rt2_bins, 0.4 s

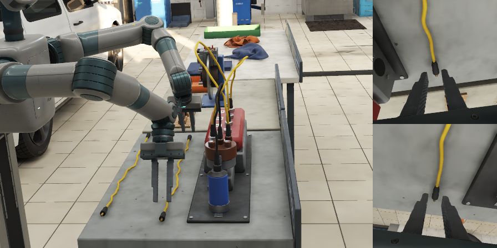R 572 -309 56, 0 -50 -87, 100 0 0, 28. L 576 344 58, 0 50 -87, -100 0 0, 28. Base. Camera 867 -1827 766, -13 95 -30, 99 12 -6

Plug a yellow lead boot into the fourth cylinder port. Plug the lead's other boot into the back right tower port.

0 129 122 117 128 128 128 199 127 134 116 128 128 128 199 128 128 128
